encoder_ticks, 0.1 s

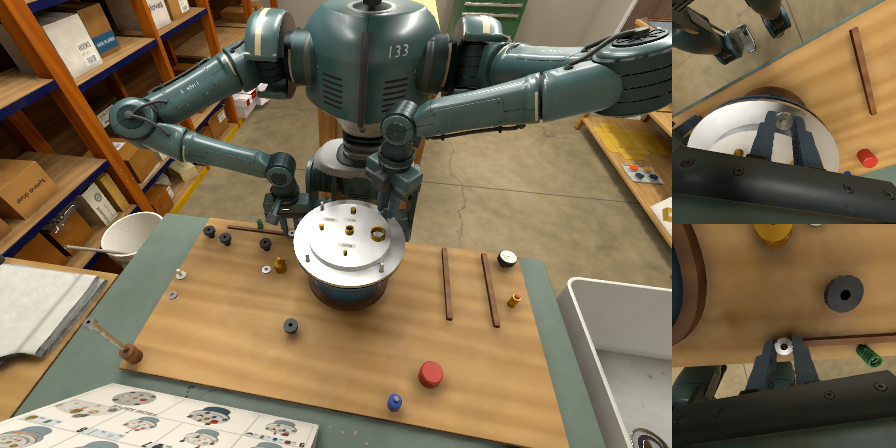R joints 74 48 -118 137 -129 73 89, 238 -166 32, 1 0 -100, 15 -99 0, 20. L joints 112 27 -114 137 -86 66 65, 266 79 183, 0 -1 -100, 65 76 0, 20. Torso joints 485. Base. Camera 774 51 676, -67 -12 -74, -16 99 -1
2891,2597,703,3609,584,2875,3061,20,3322,2351,750,3605,1065,2801,2785,20,485,0,0,2048

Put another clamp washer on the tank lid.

2891,2597,703,3609,583,2875,3061,31,3322,2351,750,3604,1065,2801,2785,11,485,0,0,2048
